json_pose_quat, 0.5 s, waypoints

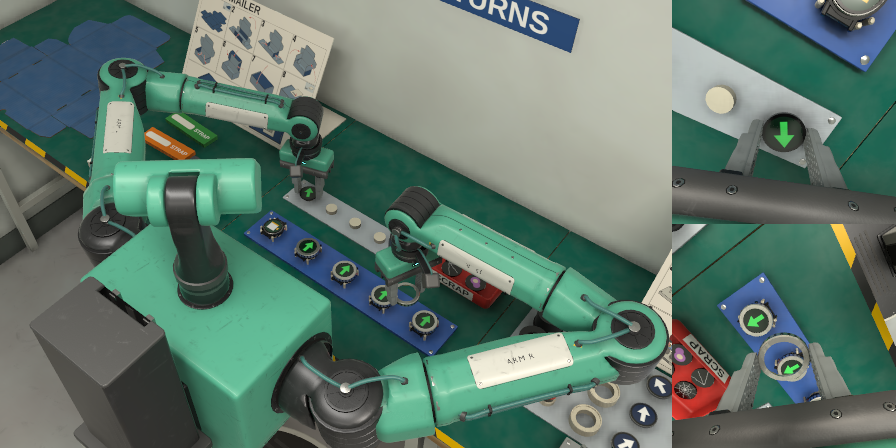R 378 -143 134, 0 0 -100, -91 40 0, 49. L 546 235 28, 0 0 -100, -29 96 0, 42. Base. Camera -328 -562 1226, 52 42 -74, 62 -78 -2
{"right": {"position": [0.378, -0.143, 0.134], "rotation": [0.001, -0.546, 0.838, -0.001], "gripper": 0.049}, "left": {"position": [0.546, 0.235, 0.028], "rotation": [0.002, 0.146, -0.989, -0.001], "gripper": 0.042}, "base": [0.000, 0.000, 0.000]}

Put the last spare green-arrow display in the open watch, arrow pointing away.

{"right": {"gripper": 0.039}, "left": {"position": [0.481, 0.227, 0.073], "rotation": [0.001, 0.008, -1.000, -0.001], "gripper": 0.038}}
